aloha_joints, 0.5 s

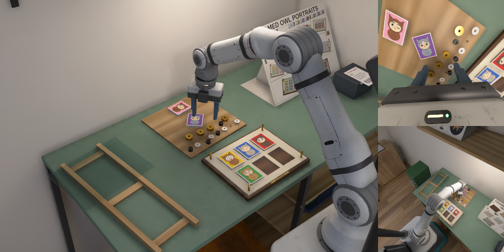R joints -3 36 86 0 57 54, 658 36 84, 0 0 -100, -77 -64 0, 63. Torso joints 508. Base. Camera -319 810 1032, 63 -46 -63, -58 -81 0
[-0.060, 0.637, 1.508, 0.001, 1.001, 0.939, 0.57, 0.508, 0.000, 0.000, 0.000]

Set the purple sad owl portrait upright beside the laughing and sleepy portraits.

[-0.044, 0.815, 1.252, 0.007, 1.074, 0.769, 0.57, 0.508, 0.000, 0.000, 0.000]
